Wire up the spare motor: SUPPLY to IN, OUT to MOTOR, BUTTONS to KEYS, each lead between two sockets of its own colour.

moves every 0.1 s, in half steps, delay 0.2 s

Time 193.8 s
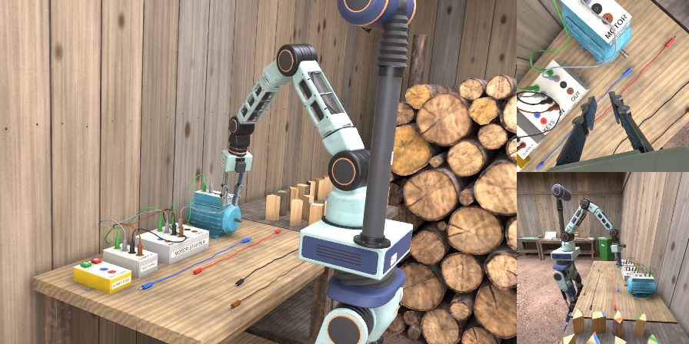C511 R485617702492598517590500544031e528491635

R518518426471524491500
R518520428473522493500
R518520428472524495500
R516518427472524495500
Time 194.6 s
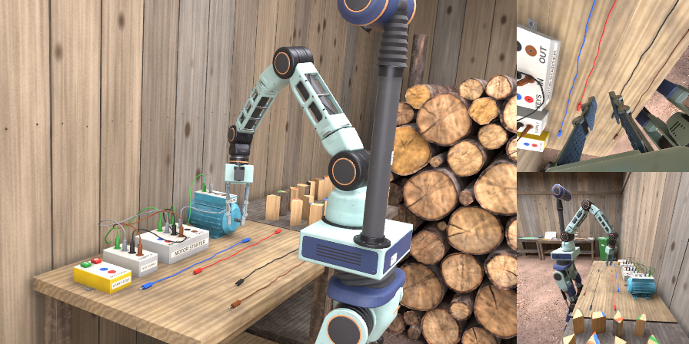C511 R492624670502597477600500508031e526493636

R516518430472524503500
R516518430472524503500
R516518430472524505500
R516520432472524505500
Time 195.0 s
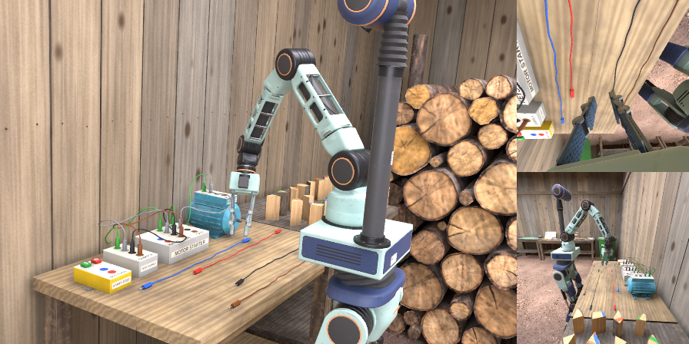C511 R496628654495590458599500489031e528494640

R515530435471524508500
R513540442473522510500
R510554456477520509500
R508562470480516507500
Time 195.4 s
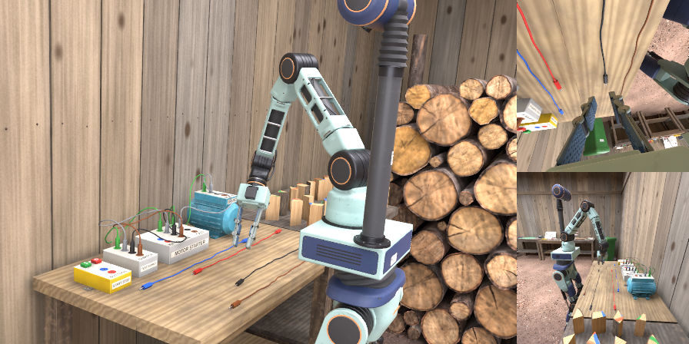C511 R499632641484581443596500473031e532498648

R504560485486510505500
R499552496
R500542500498502501500
R500528500
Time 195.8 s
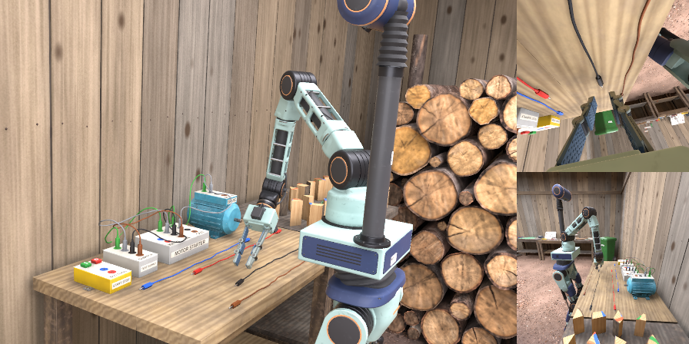C511 R501646632471568433592500460031e533512662

R500514500
R500504500
hold
hold
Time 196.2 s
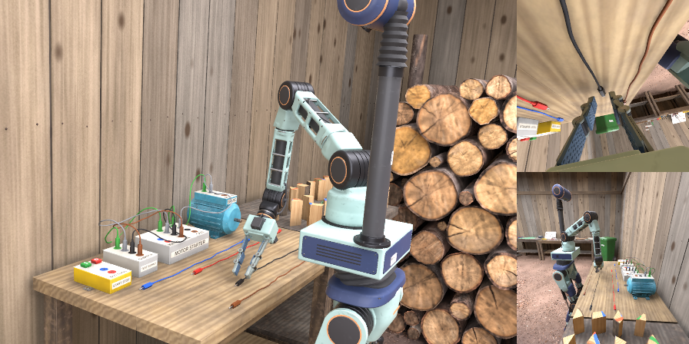C511 R501652631470567433591500459031e532518666

hold
R500506500503498498492
R499512498506498498500
R498518497506498498500
R499520496
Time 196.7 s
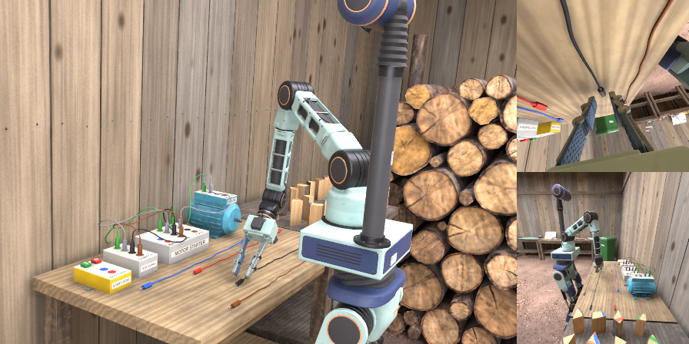C511 R501652631470568433591500459031e532518666

R500514497502500499500
R500504500
hold
R500500500500500500484
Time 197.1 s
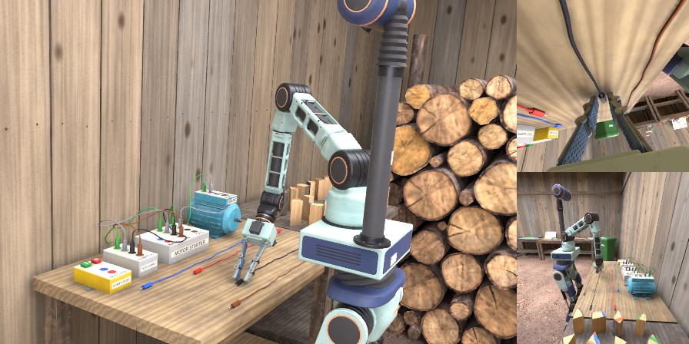C511 R501656631472571435592500461023e530520666

hold
hold
hold
hold
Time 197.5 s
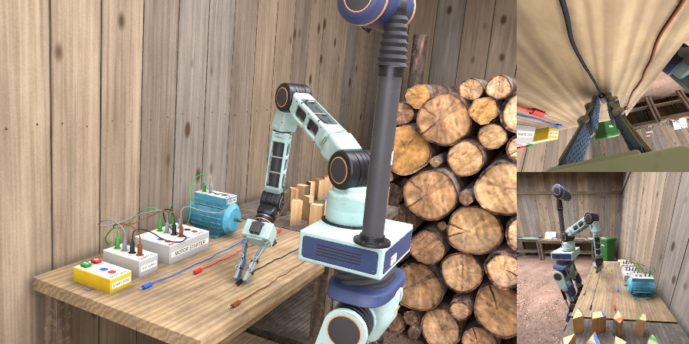C511 R501656631472571435592500461016e530520666

hold
R500494500
R500468500502498499500
R501438502506496498500
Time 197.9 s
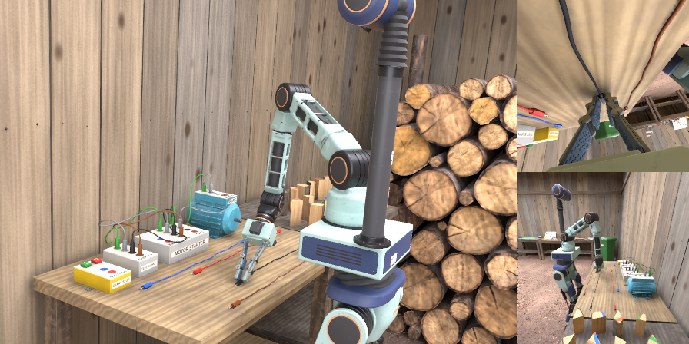C511 R501656631472571435592500461013e530520666

R498426504514488495500
R494432509521478492500
R488442518526472491500
R484450526526472491500
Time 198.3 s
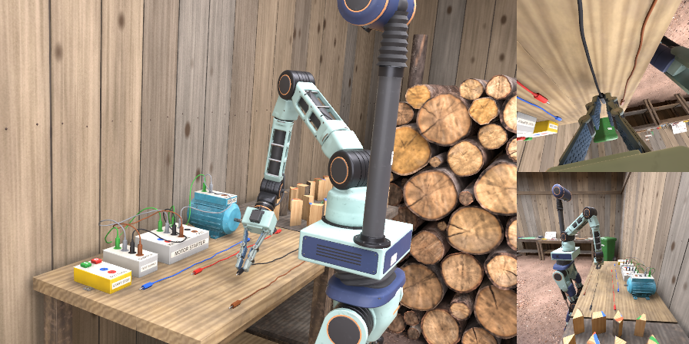C511 R501645631476575438593501464013e531508657

R482460533525472494500
R479468540527472496500
R474476546528472497500
R472482547528472497500
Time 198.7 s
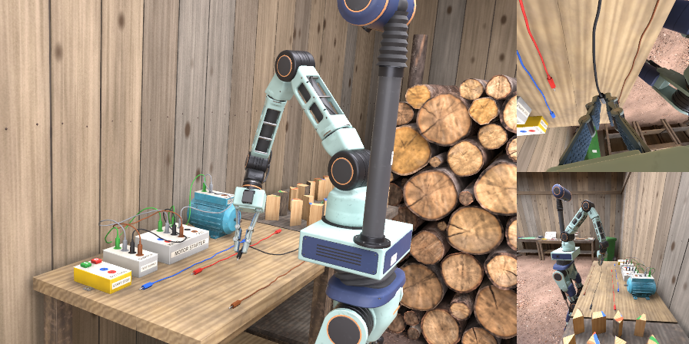C511 R498634637492587451599501484013e528495640

R472488547527472500500
R472490550528472502500
R472492550527474503500
R471492548528474505500
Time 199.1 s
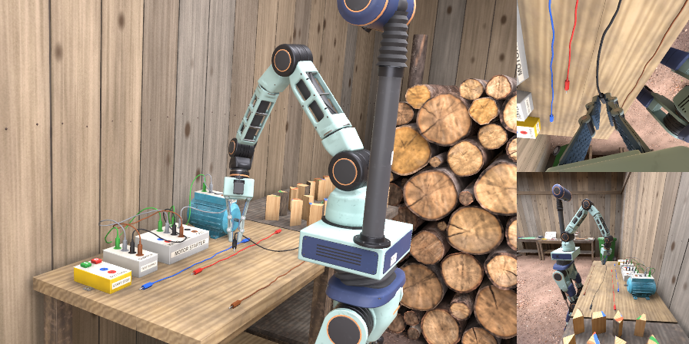C511 R492630647502595469600500506013e525491631

R471490548527472507500
R472490550527472507500
R472490550526474509500
R469490549527474510500
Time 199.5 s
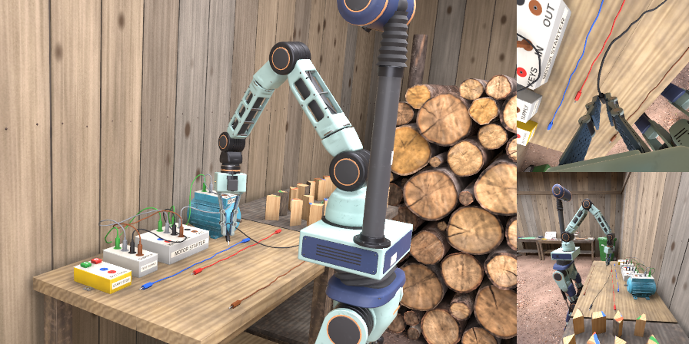C511 R486628658502599489596501527013e523490626

R472490550525472511500
R472490550524472513500
R472490550525474514500
R471490548523474515500
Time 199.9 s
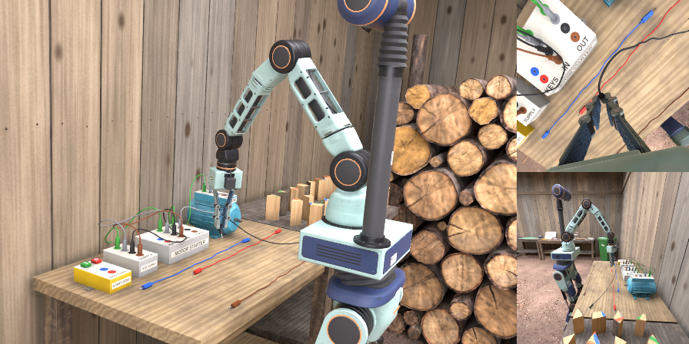C511 R479626669495600508589500546013e523489624

R471488548522472516500
R470488551523472518500
R469490549521474519500
R466492549520474520500
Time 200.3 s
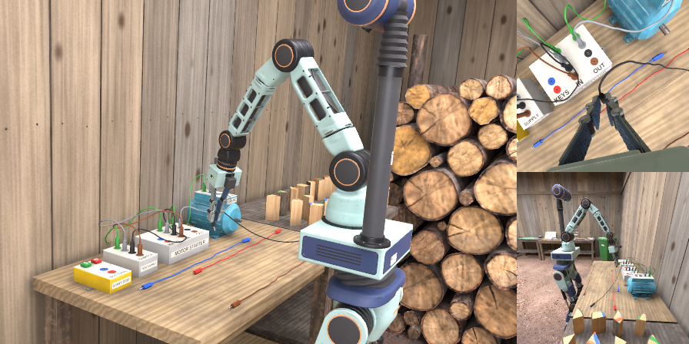C511 R473624680481596523577500564013e526488626

R461496552519478523500
R455502554521484526500
R449508549521490526500
R446518541519496526500
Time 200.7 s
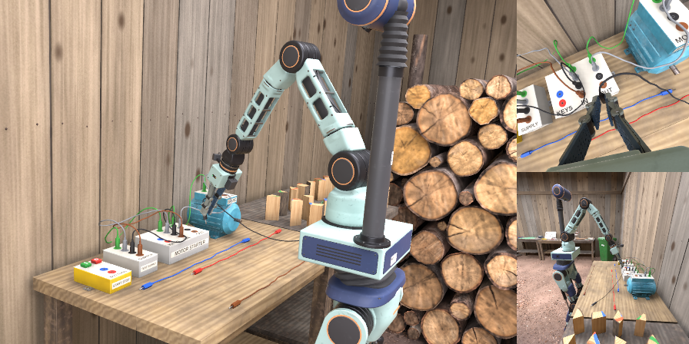C511 R466622690465588530565500576013e531490636

R452528532513500518500
R462536522508500511500
R477534512
R492528503
